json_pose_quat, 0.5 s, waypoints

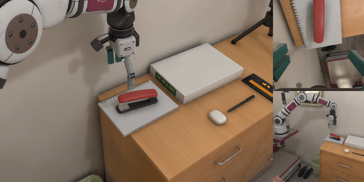R 917 272 163, 1 0 -100, -20 -98 0, 120. Camera 563 -288 712, 43 59 -68, 82 -57 2
{"arm": {"position": [0.917, 0.272, 0.163], "rotation": [0.001, -0.995, 0.098, -0.004], "gripper": 0.120}}

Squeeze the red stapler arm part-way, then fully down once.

{"done": true}
